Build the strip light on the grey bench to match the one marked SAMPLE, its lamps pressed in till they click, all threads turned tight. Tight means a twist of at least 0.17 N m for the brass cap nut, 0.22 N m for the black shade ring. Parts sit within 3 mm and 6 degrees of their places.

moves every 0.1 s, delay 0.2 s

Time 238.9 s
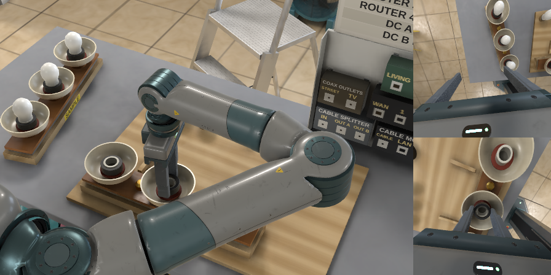C544 R475739459499600500465500406049e544671408 L349680547500600500591500458128e289617487

R501500498499576500500
R501500498499576500500
R501500498499575500500e499495501
R500500498500575500500
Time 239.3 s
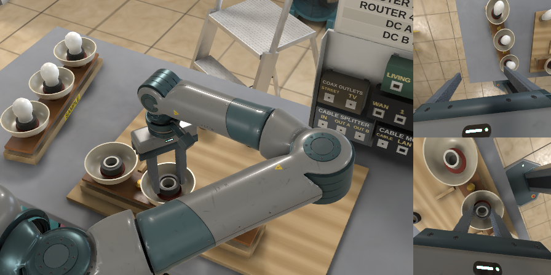C544 R475739459500600501407500464049e543669408 L349680547500600500591500458128e289617487

R500500498500575500500e498491501
R500500498500575500500
R500500498500575500500
R500500498500575500500
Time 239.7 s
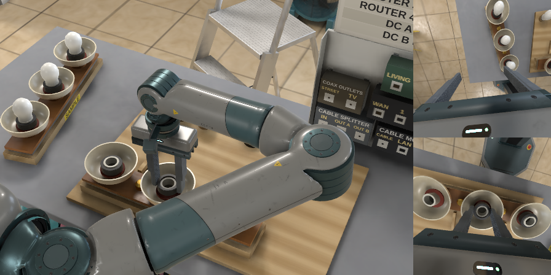C544 R475739459500600500411500546049e543667408 L350680547500600500591500458128e289617487

R500500498500575500500e498493501
R500500499500574500500
R500500499500556500500
R500499499500534500500
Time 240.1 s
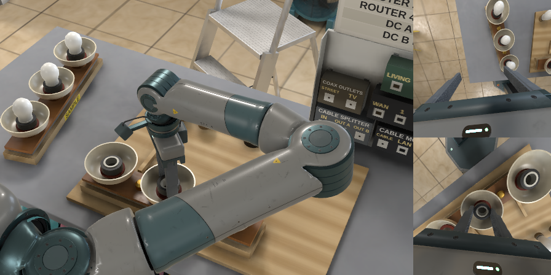C544 R475739459500600500476500597049e543665408 L350680547500600500591500458128e289617487

hold
hold
hold
hold
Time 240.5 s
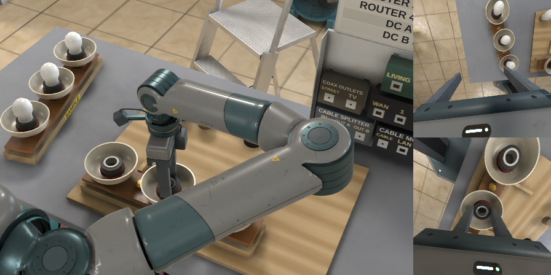C544 R475739459500600500515500599049e542664408 L350680547500600500591500458128e289617487

R500499499500476500510
R500499499500453500508e501503500
R500499499500435500500
R500500499500428500500
